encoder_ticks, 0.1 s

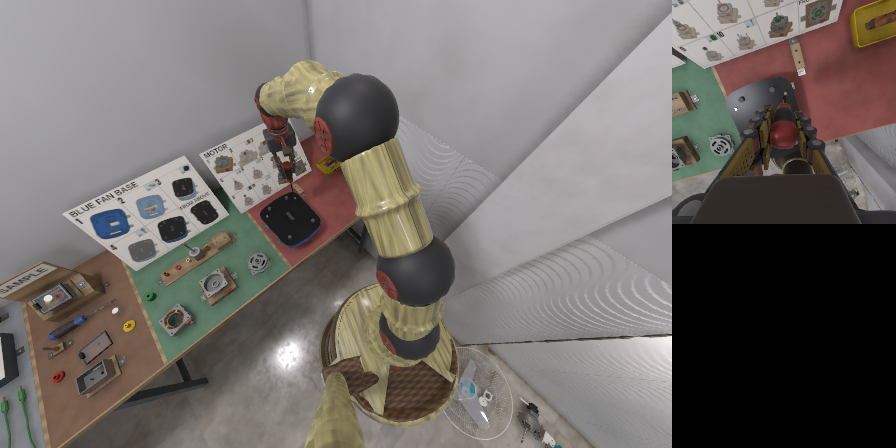R joints -13 20 21 78 0 58 6, 669 152 1068, 4 2 -100, 12 -99 -1, 28. Torso joints 230. Camera 45 172 1704, 47 -16 -87, -32 -95 0
1898,2276,2282,2940,2052,2708,2116,28,230

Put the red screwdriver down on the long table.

1946,2178,2332,3074,2038,2506,2094,0,232
